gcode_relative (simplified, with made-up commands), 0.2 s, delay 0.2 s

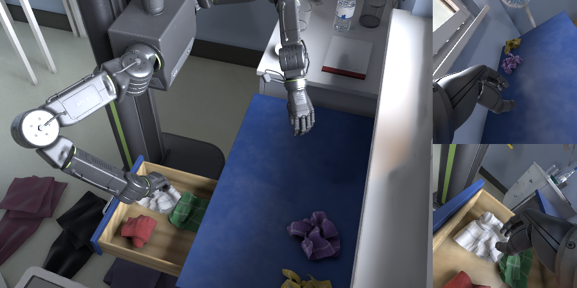R 146 -351 76, 1 5 -100, 16 99 5, 19, tips 13 24 104, 18 55 105, 4 55 105, -10 56 103, -23 58 92. L 527 -130 278, 3 -4 -100, -53 85 -5, 29, tips 13 -19 104, 18 -60 105, 3 -61 105, -11 -60 102, -24 -62 92. Base. Camera 606 -992 1217, -23 60 -77, 95 32 -3

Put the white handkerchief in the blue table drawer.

T1 G91 G1 X0.0 Y0.0 Z0.0 A0.0 B0.0 C0.7 S19.9
